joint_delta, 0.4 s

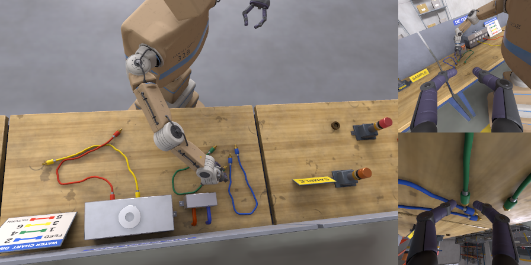R joints 89 34 -126 50 -31 41 -31, 541 -316 36, 18 47 -86, -93 36 0, 32, tips 0 -24 146, 0 24 147. L joints -4 59 51 135 -71 49 155, 262 253 357, 23 -94 -25, -96 -17 -24, 30, tips 0 24 146, 0 -23 147. Torso joints 556. Base. Camera 430 -712 1426, -6 33 -94, 82 55 14

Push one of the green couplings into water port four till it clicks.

R467475497457518511495495t500503498i500495499 L500500501500500500500501t500500500i500500500 B500500500
